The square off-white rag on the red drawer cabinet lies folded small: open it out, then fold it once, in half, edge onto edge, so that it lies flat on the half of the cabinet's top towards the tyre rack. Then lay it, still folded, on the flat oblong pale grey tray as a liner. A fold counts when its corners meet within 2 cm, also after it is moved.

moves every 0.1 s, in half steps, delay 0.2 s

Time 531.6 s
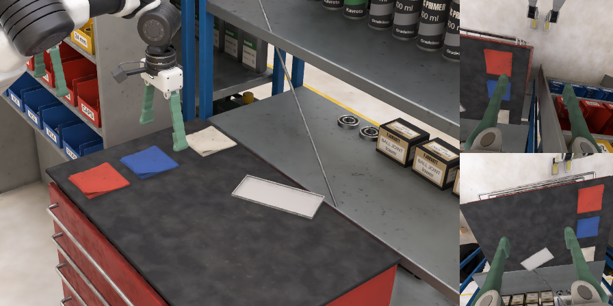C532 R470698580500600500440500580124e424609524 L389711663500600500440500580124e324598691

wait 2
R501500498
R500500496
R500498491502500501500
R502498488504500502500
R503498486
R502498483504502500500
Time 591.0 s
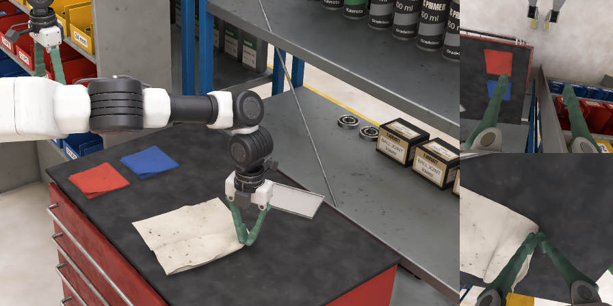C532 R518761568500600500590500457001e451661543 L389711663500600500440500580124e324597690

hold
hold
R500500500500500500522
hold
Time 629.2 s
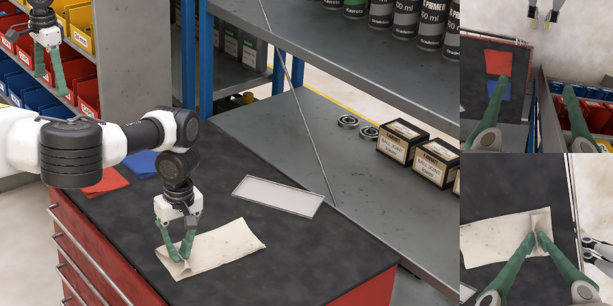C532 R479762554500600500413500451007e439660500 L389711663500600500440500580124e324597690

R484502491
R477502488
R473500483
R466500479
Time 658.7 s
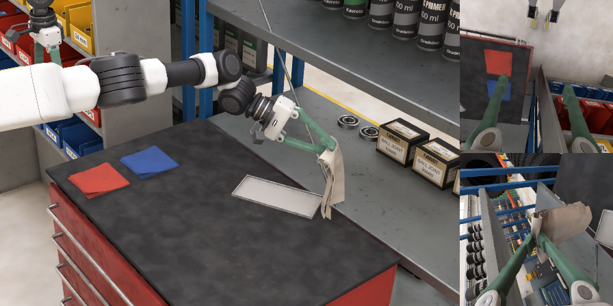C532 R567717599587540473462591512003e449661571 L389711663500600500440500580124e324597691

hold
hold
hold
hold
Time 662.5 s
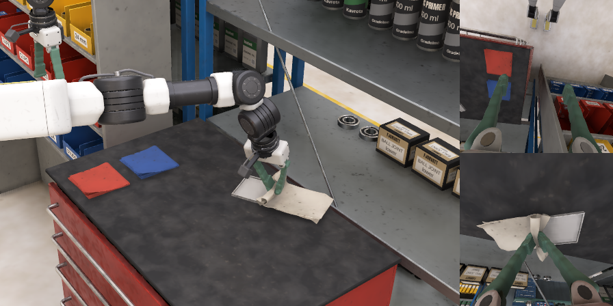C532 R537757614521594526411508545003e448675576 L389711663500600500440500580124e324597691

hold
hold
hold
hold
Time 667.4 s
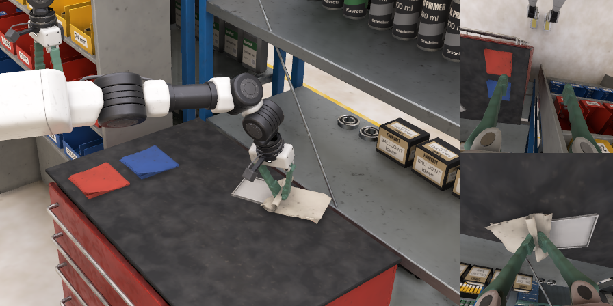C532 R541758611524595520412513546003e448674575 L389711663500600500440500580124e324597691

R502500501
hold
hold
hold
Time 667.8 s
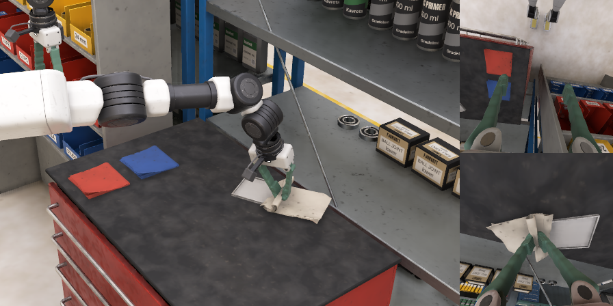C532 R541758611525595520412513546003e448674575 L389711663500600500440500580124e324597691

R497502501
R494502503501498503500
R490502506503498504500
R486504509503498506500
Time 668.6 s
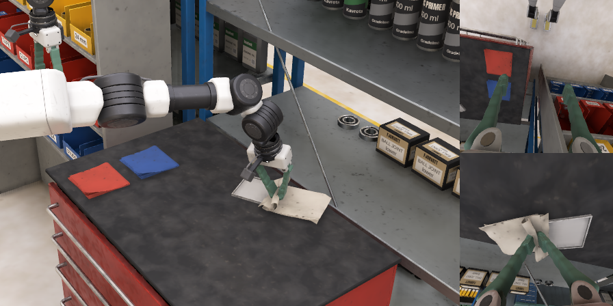C532 R538760613520595522411508545003e448674576 L389711663500600500440500580124e324597691

hold
hold
hold
hold
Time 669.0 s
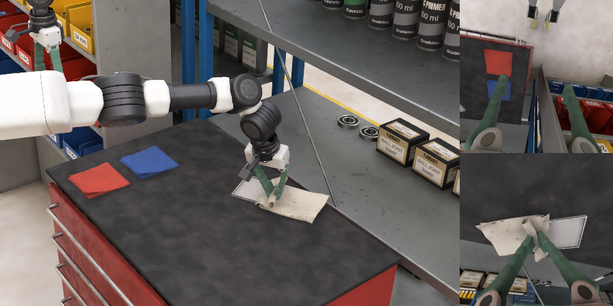C532 R536760614519595523411507544003e448674575 L389711663500600500440500580124e324597691

R499496502501500503500
R499492502
R500486504503498504500
R498482508503498504500
R493482510503498504500
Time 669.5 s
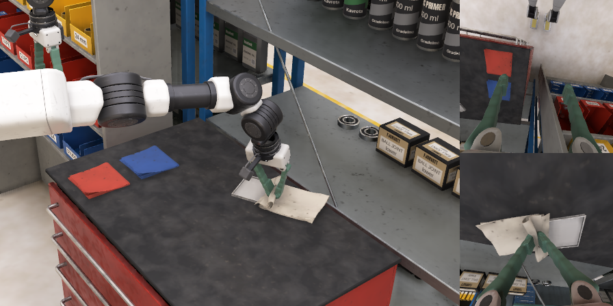C532 R536759614518595524411505544003e448674576 L389711663500600500440500580124e324597691

R489484512503498504500
R487486511503500504500
R486490513503500504500
R490492510503500504500
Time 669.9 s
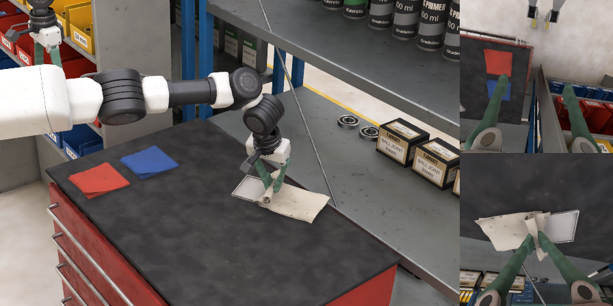C532 R535755616515595526410502543003e448672577 L389711663500600500440500580124e324597691

R492496507501498503500
R495498504
hold
hold
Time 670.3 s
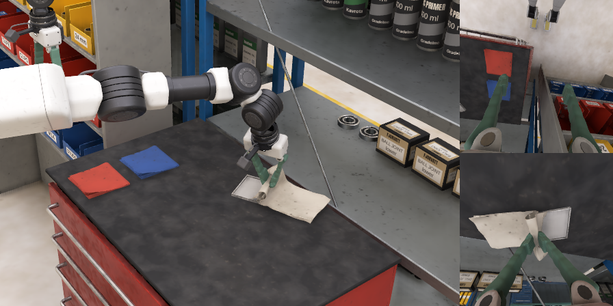C532 R533754618513595527410500543003e448671577 L389711663500600500440500580124e324597691

hold
R497498501
R496498503
R494500503
R493504505
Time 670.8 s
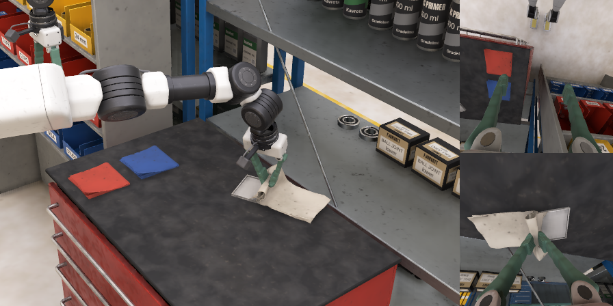C532 R532753618512595527410500543003e448670577 L389711663500600500440500580124e324597691

R498508504500502500500
R501514503
R502516501
R503516499
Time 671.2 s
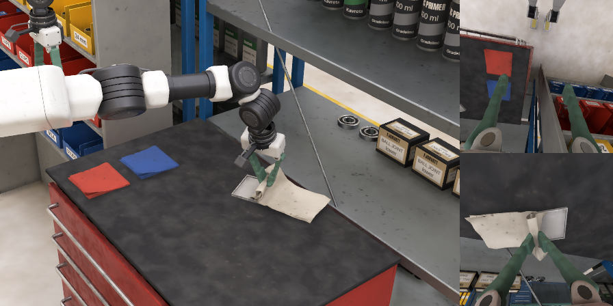C532 R531755619513595527410500543003e448671577 L389711663500600500440500580124e324597691

R504514497
R503510499
hold
hold
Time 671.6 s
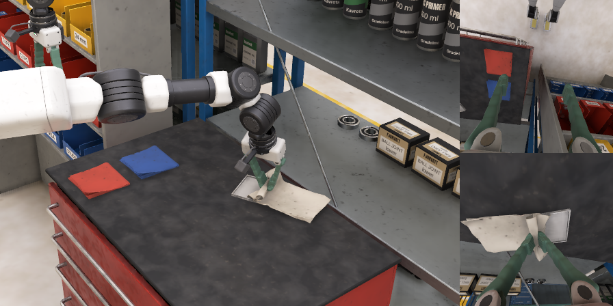C532 R532758619513595527410500543003e448673578 L389711663500600500440500580124e324597691

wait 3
R499500502
R496500503
R491500504498500499500
R488502505
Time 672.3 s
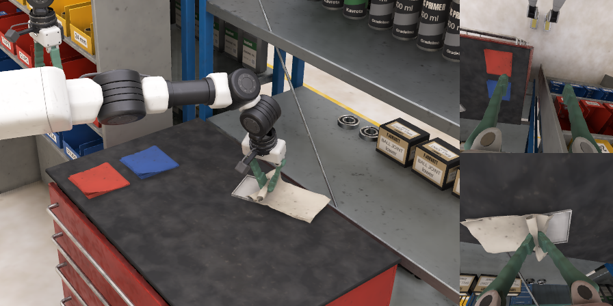C532 R532758619513595527410500543003e448673577 L389711663500600500440500580124e324597691

R487504507497500501500
R486508506496498503500
R488510505
R494512503497500501500
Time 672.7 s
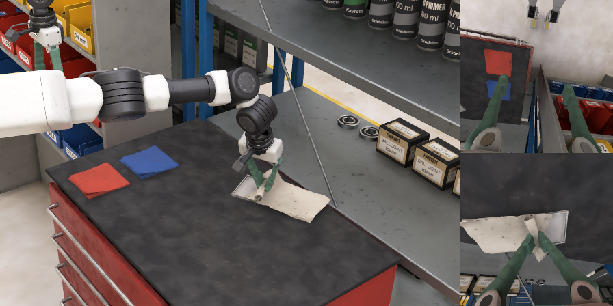C532 R530758620513596526410500543003e448672577 L389711663500600500440500580124e324597691

R496512503
R496508503
hold
hold
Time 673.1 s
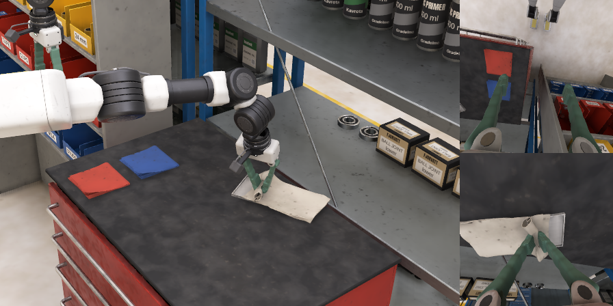C532 R528761621512596524410500543003e448673577 L389711663500600500440500580124e324597691

R500500500
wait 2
R499506502
R499510502499500502500
R501510503
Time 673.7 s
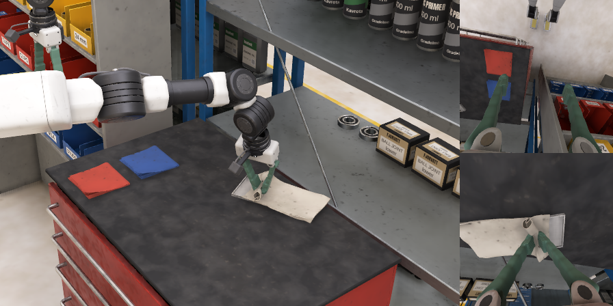C532 R528761621512596524410500543003e448673577 L389711663500600500440500580124e324597691

R501508503500500500510
R499506502
R497504501500500500515
R495506502
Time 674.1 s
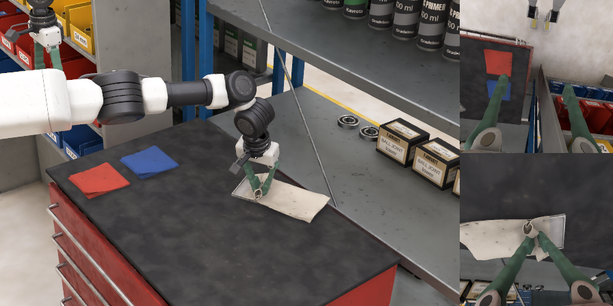C532 R528762622512596524410500543013e447675579 L389711663500600500440500580124e324597691

R494506503500500500508
R494508503
R494510503500500500508
R493510505
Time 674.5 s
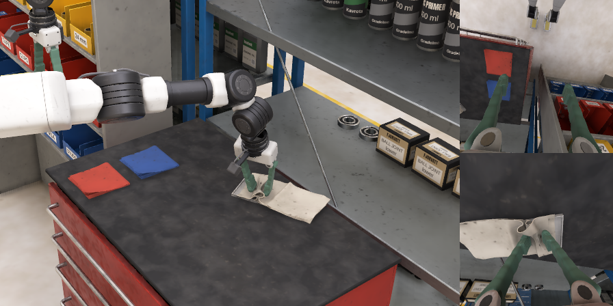C532 R527762622512596524410500543027e448673577 L389711663500600500440500580124e324597691

R492510502499500502508
R494510503
R494510503500500500507
R494510503
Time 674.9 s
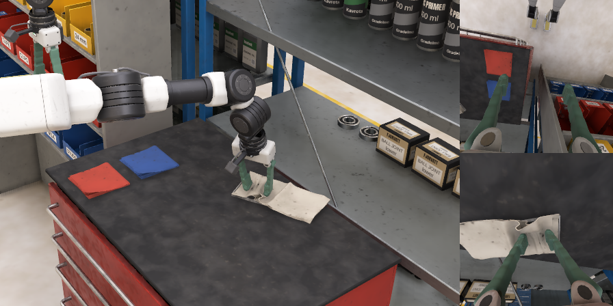C532 R526762623511596524410500543041e448673576 L389711663500600500440500580124e324597691

R495510502500500500509
R494508503
R494508503
hold
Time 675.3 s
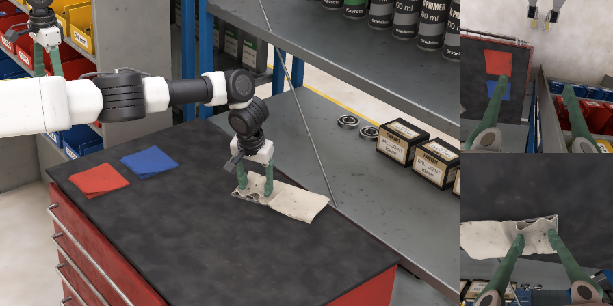C532 R524762623512596525410500543055e449672573 L389711663500600500440500580124e324597691

R497508501
hold
R497508501
hold
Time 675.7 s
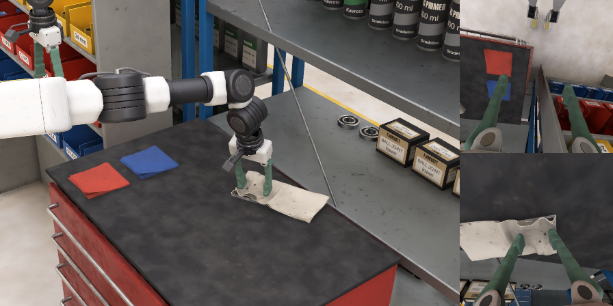C532 R524762623512596525410500543055e449671572 L389711663500600500440500580124e324597691

hold
hold
R497500501
R496488498
R497470494
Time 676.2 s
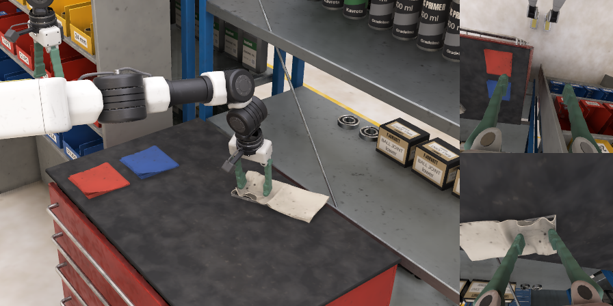C532 R524762623511596524410500543055e449671572 L389711663500600500440500580124e324597691

R495454488
R491446484
R489444483
R491454484
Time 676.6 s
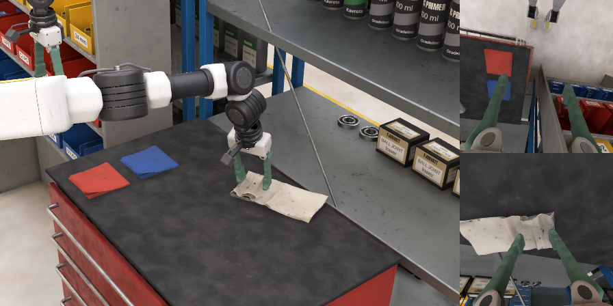C532 R522753621512596524410500543056e450665565 L389710663500600500440500580124e324597691

R495470488
R498488495
hold
hold
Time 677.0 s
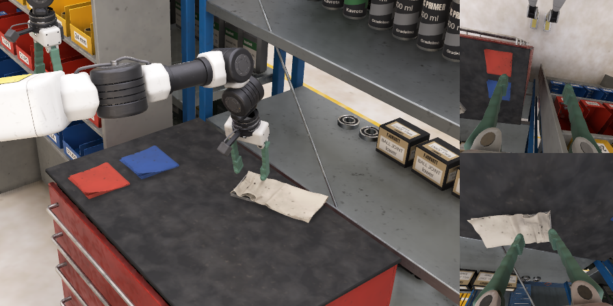C532 R521746619512596524410500543056e451660561 L389711663500600500440500580124e324597691

R497510496499500502510
R498520492
R500532487497498501500
R501540485496498503500
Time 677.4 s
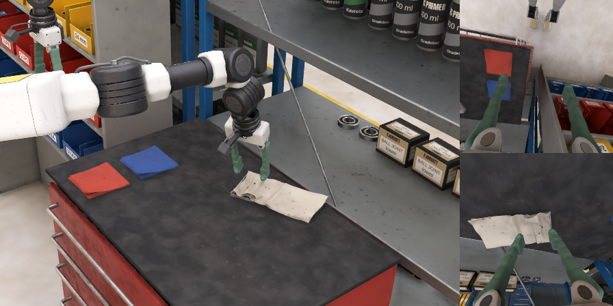C532 R521748618511596524410500543059e451661561 L389711663500600500440500580124e324597691

R498544487496500503500
R497538494
R496530498
R493524501
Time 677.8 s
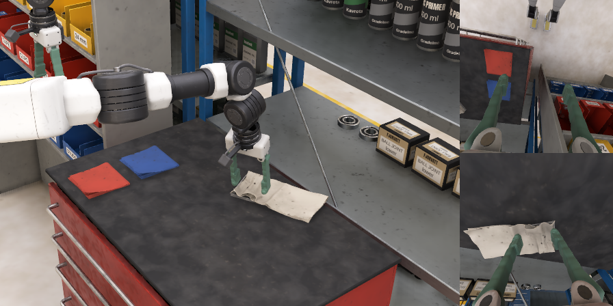C532 R521756616510597522409499542066e451666561 L389711663500600500440500580124e324597691

R495518502
R497512501
hold
hold
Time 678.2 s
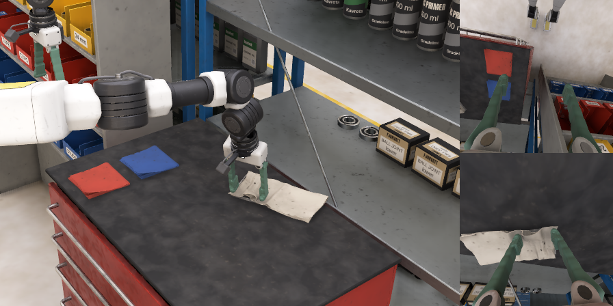C532 R520760616510597522409500542066e451668560 L389711663500600500440500580124e324597691

hold
R502502501
R501506503
R501508503
R501510503498502499500
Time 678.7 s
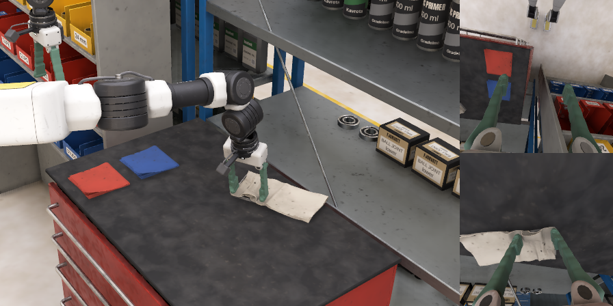C532 R520760616510597522409500542066e451668561 L389711663500600500440500580124e324597691

hold
R500508500500500500500
R500508500500498500506
R497510501
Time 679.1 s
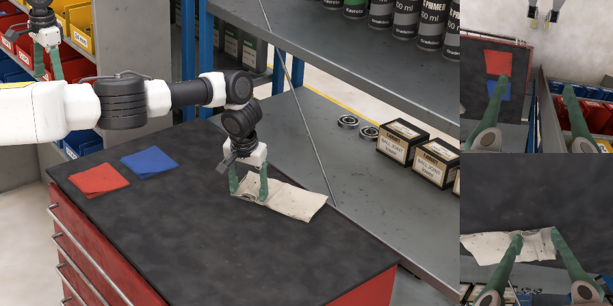C532 R520760616510597522410500543065e451668561 L389711663500600500440500580124e324597691

R495508502500500500511
R495508502
R497508501
R497508501
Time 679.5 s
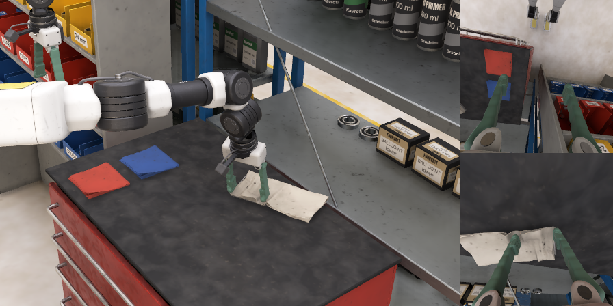C532 R519761617511597522410500543077e451668560 L389711663500600500440500580124e324597691

hold
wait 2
R498500499
R498488499
R499470497
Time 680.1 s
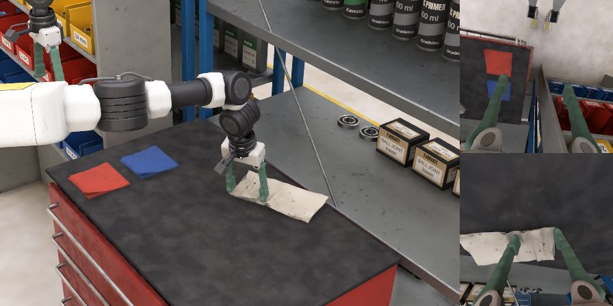C532 R519761617511597522410501543077e451668559 L389711663500600500440500580124e324597691

R498452495
R495440493
R495436493
R497448494
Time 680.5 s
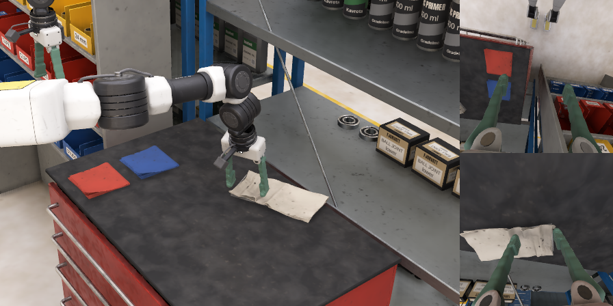C532 R519753616511597522410500543077e451663557 L389711663500600500440500580124e324597691

R498468495
R499484497
hold
R500500500
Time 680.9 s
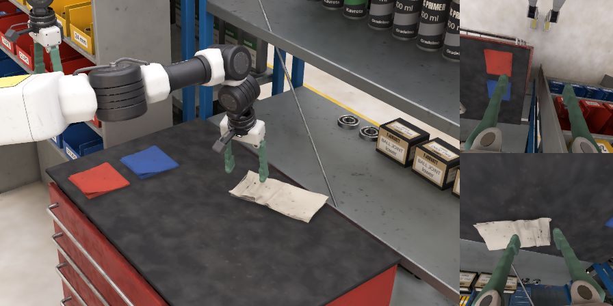C532 R518744615511597522410500543077e451659556 L389711663500600500440500580124e324597691

hold
R500502500502500501482
R499510502
R501520503500500500465
R503534504
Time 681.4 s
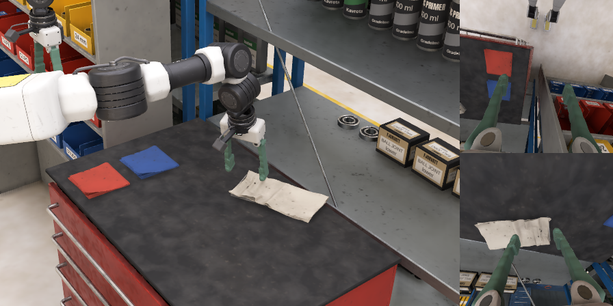C532 R518743615510597522410500543077e451659556 L389711663500600500440500580124e324597691

R503546504
R502548505
R500546504
R497534505
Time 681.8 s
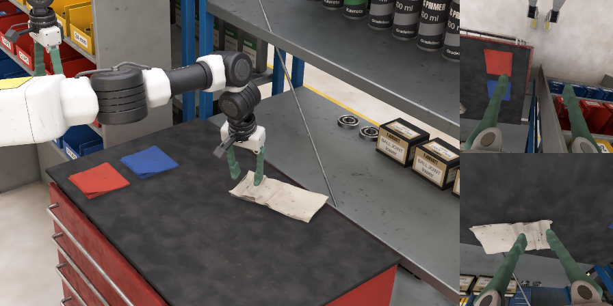C532 R518751615510597522410500543042e451664557 L389711663500600500440500580124e324597691

R494526503
R494518503
R494516503
R496512503
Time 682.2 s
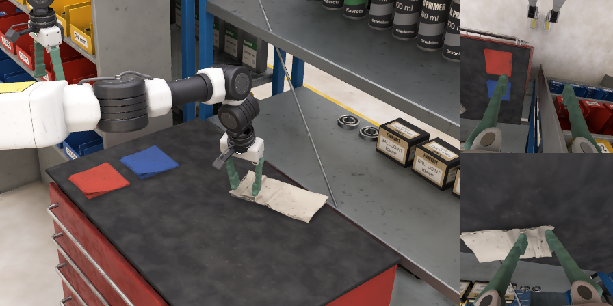C532 R517758616510597522410500543042e452667557 L389711663500600500440500580124e324597691

R497506501
R497504501
hold
hold
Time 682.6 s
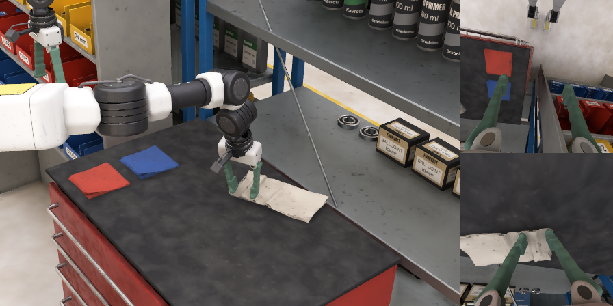C532 R517760617510597522410500543042e452668556 L389711663500600500440500580124e324597691

hold
R500502500
R500504500
R499508502
R499510502
R501510503
R502510501499500502500
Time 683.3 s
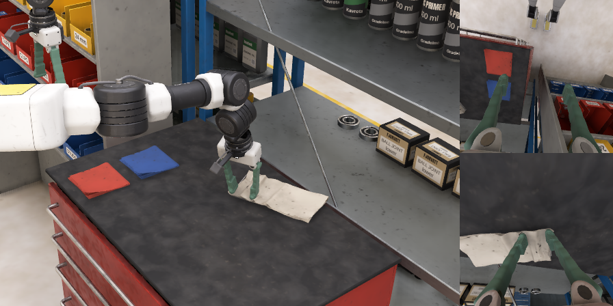C532 R516761617510597522410500543041e452669556 L389711663500600500440500580124e324597691

hold
hold
R500510500
hold
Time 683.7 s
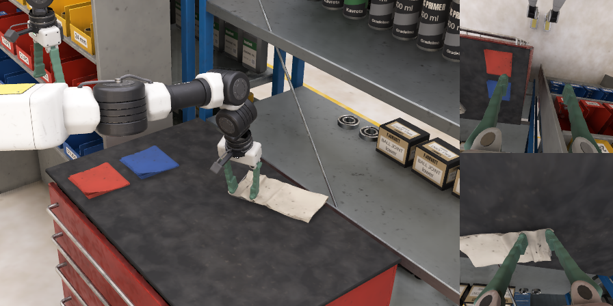C532 R516761617510597522410500543041e452669558 L389711663500600500440500580124e324597691

hold
R500502500
R500490500500500500524
R503472499
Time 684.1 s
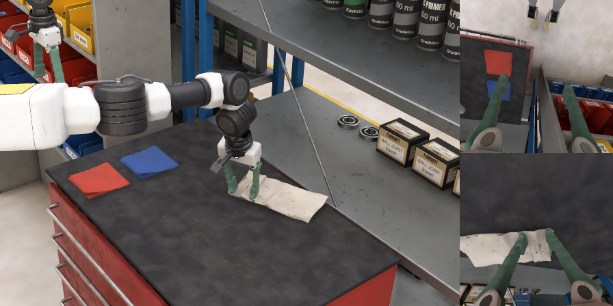C532 R516760617510597522410500543041e452669557 L389711663500600500440500580124e324597691

R503452495501500498535
R502440492
R503436490
R504448493
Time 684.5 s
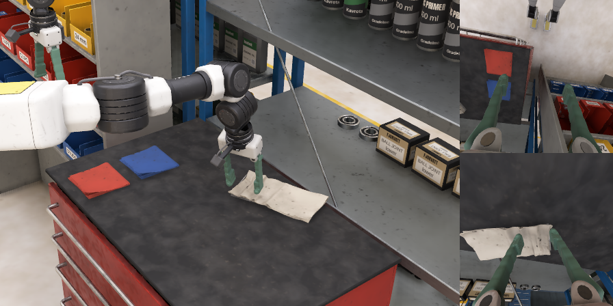C532 R517750616511597522410500543077e452664555 L389710663500600500440500580124e324597691

R504466497
R501486498
hold
hold
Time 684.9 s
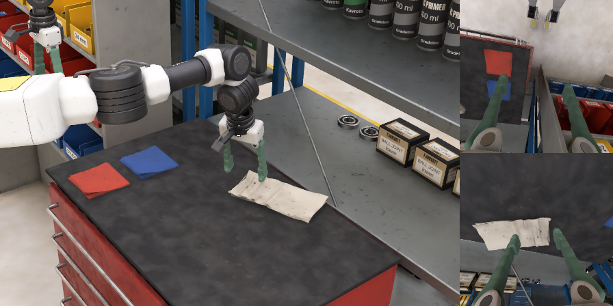C532 R518744615511597522410500543077e451660555 L389711663500600500440500580124e324597691

hold
R489494494499500502514
R478484486496500503527
R462470477494500503500e497464467
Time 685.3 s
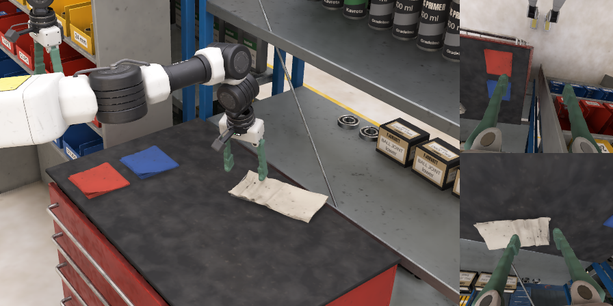C532 R517743615510597522410500543077e451659554 L389711663500600500440500580124e324597691

R445460471490500506540e490446463
R436452463487500507531e484434462
R430452460487500507500e483430464
R434452462487500507500e481432472
